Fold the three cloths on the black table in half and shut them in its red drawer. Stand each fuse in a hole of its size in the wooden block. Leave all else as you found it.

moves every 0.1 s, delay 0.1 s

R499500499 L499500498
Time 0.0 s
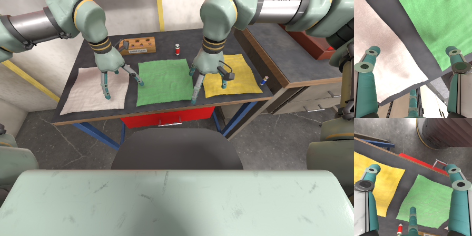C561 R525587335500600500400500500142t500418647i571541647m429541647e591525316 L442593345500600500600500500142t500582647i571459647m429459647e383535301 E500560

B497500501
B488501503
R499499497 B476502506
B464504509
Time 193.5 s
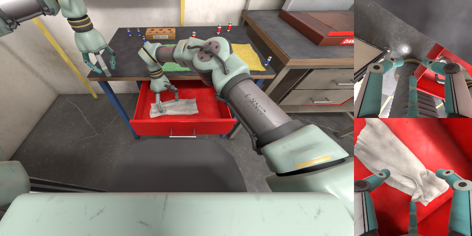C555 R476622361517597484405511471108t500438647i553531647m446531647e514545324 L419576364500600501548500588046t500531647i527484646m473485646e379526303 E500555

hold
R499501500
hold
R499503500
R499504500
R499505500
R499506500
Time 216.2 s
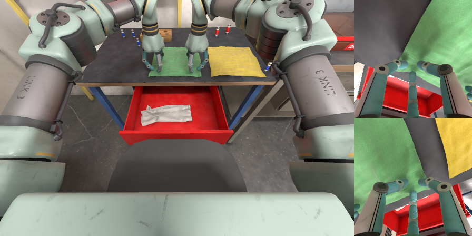C556 R519589384500600500550500413033t500476646i521513646m479513647e553527321 L473589384500600500550500587031t500523646i521487646m481488647e435532322 E500555

Rt500497500
Ri501500500m499500500 Lm499500500
Rt500501500i500499500m500499500
Lt500499500
Li500501500
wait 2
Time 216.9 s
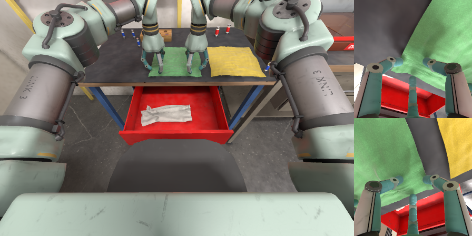C556 R518589384500600500550500413049t500468647i528516646m472516647e553527321 L473590385500600500550500587049t500532646i528484646m472483647e436533322 E500555

hold
R500501497 L498502496
R500504497 L498505496
R500506497 L498507496
R499508496 L499508496
R499507496 L499507496
hold
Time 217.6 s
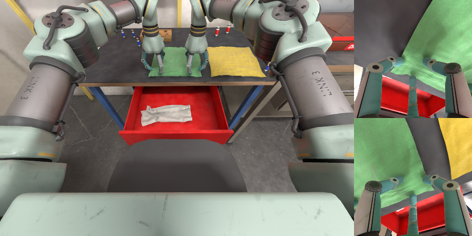C556 R518591384500600500550500413049t500468647i528516646m472516647e553528321 L473591385500600500550500587049t500532646i528484646m472483647e435534322 E500555

hold
R500500497
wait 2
L498501496
R499502496 L498502496
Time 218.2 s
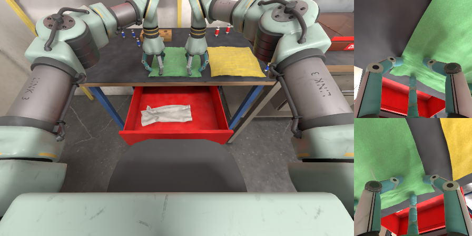C556 R518592384500600500550500413049t500468647i528516646m472516647e553529321 L473592385500600500550500587049t500532646i528484646m472483647e435534322 E500555

R499503496 L498504496
R499504496 L499505496
R500504497 L499505496
R500504497 L499505496m500501500
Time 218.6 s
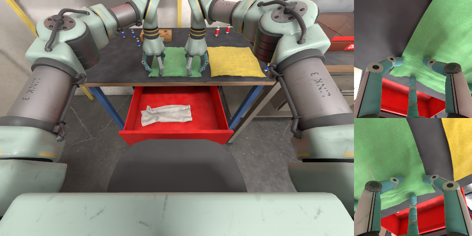C556 R518593384500600500550500413048t500468647i528516646m472516647e553529321 L473593385500600500550500587048t500532646i528484646m472483647e435535322 E500555

R500506497
Rm501500500 Li499499500
L499504497
R499505498i499501501 Li498499500
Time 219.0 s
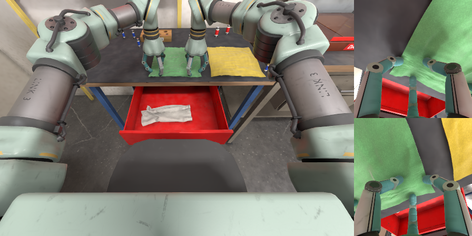C556 R518593384500600500550500413048t500468647i528515646m472515646e553530322 L473593385500600500550500587048t500532646i529485646m473484646e435535323 E500555

Rm501501501
R499504497 Li498498500m499501500
hold
hold
Li497498501
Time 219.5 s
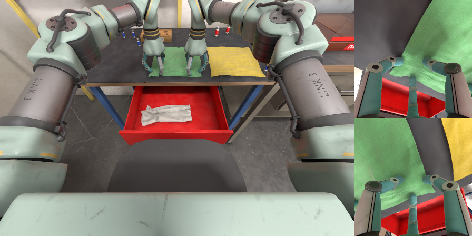C556 R518593385500600500550500413048t500468647i528516647m472516647e553530322 L473593385500600500550500587048t500532646i529485646m473484646e436535323 E500555

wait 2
Rt500508500i492496500m508496500 Lt500492500i493503500m506504500
R499504497t500512500i489494500m511494500 L500503496t500489500i489506500m510506500
Rt500512500i491496500m511494500 Lt500488500i494502500
R498505498t500502499i495498498m506497498 L501504496t500495500i500499499m510506500
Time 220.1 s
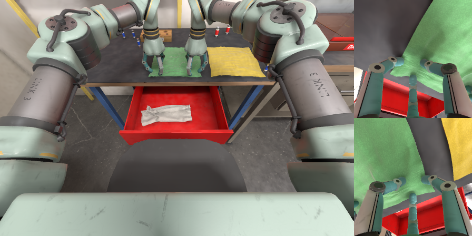C556 R518593384500600500550500413037t500477647i524513647m474514648e553529322 L473593386499600500550500587037t500524646i527486648m477487647e436535323 E500555

Rt500505498i492496497m512493496 L502505496t500495500m504502500
R500504500t500503500i495497500m503498499 L502504496i500499499m504502500
R500503500t500503501i497498501m501498500 L501504497t500497499i491503498m502502498
R499503499t500501501i498499501 L501503497t500495498i486506497m506505497
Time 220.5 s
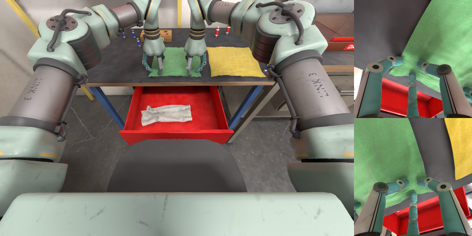C555 R519589388499600499550500414026t500482646i516509646m478514647e554525326 L475589389499600500549500587031t500518646i529485647m484489647e437531326 E500555

Rt500502499i497498498m507495498 L501503497t500494496i483508495m508506495
R498503498t500501500i499499500m503497500 L502503496t500495497
R498503498t500501500i499499500m502497499 L501502496t500496499m505503498
Rt500503499i496498499m505495498 L500502496i497502500
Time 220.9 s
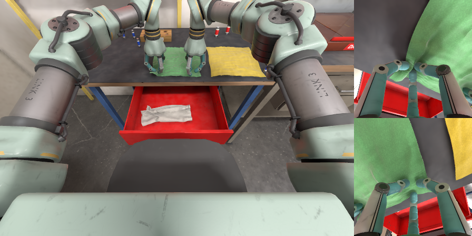C556 R517593384499600499550500413024t500483646i514508646m478515647e552530322 L475594385500600500550500587009t500512643i514492642m491495642e437535323 E500555

R498503498t500507497i491495496m510492496
Rt500501499i498499499m502496499 L499503496t500498500i498501500m502501500
Rt500503499i497498498m505496498 L499504496t500497500i498502500m502502500
R499502497t500504499i495497498m506495498
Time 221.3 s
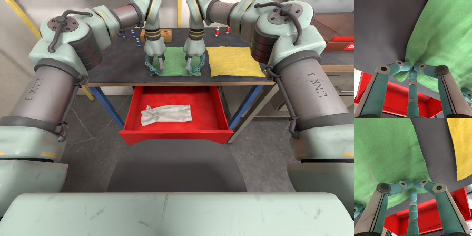C556 R517593384500600500550500413013t500487644i509505644m483511645e552530321 L475594385500600500550500587005t500510643i512493643m494496642e436535322 E500555

Ri494497497 Li499501500m501501500
R500502497t500504499m505496498 Lt500499500i501499501m499500501
Rt500502500i499499500m502498499 Lt500501501i502498502m498499502
Rt500500501i501500502m499501501 Li503498502m497498502
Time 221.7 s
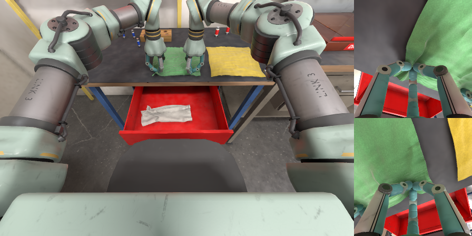C556 R517594384500600500550500413004t500491644i506504643m488507643e552530321 L475594385500600501550499587004t500509644i512493644m493496644e436535322 E500555

R500502497t500499501i502501502m498501502 Lt500502502i504498502m497498502
Ri502501502m497502502 Lm497498502
Rt500499501i502501501 Lt500502502i504498502
Rt500498501i502501501m497502501
Rm496502502 Lt500500501i501499501m500500501
Rt500498502i502501502 L498504496t500496498i495503498m506504497
L498503496t500490495i488507494m512507492
Ri503501502 Lt500488494i485508492m515509490
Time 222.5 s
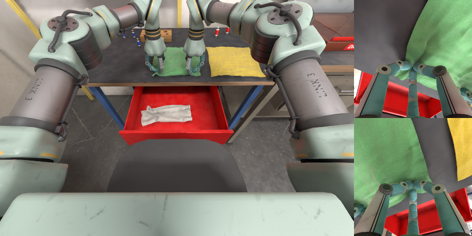C556 R517594384500600500550501413007t500491645i507505645m486508645e552530322 L475594385500600501550499587004t500509645i512493644m494496644e436535323 E500555

Ri502501501 L498502495
hold
Lt500489494
L498501496
hold
L498502496
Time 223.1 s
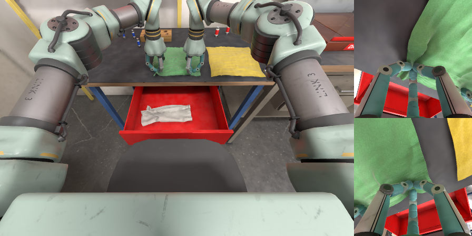C556 R517593384500600500550501413007t500491645i507505645m486508645e552530322 L475594385500600500550500587000t500507644i510494643m495498643e436535322 E500555

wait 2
R500500497
R500498497
R500496497
R499495496
R499495496
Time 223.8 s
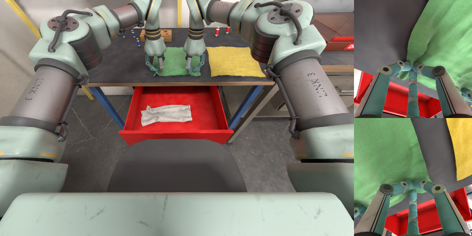C556 R517593384500600500550500413010t500490646i509505646m484509646e552530321 L475594385500600500550500587000t500507644i510494644m495497643e436535322 E500555

Rt500494500i506503501m502499501
hold
hold
Rm501500500
